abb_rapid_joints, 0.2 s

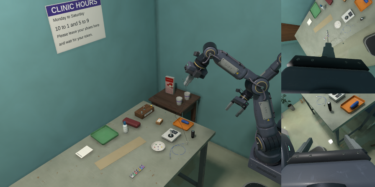R joints -10 27 -15 123 67 38 57, 418 -65 954, 22 72 -65, 89 -42 -16, 110. L joints -37 26 -92 35 22 98 103, 468 434 1380, 42 24 -87, -54 -71 -46, 0. Torso joints 519. Base. Camera -229 1357 1994, 66 -56 -50, -67 -74 -7
T_ROB_R: MoveAbsJ [-10.2,26.6,-15.2,123.3,66.9,38.0,56.9], vmax, fine, tool0;
T_ROB_R: g_MoveTo 110.0;
T_ROB_L: MoveAbsJ [-36.7,25.9,-91.9,35.4,21.8,98.2,102.9], vmax, fine, tool0;
T_ROB_L: g_MoveTo 0.0;
Set_torso [519.5];
Set_base [0.0,0.0,0.0];

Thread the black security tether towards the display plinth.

! wait
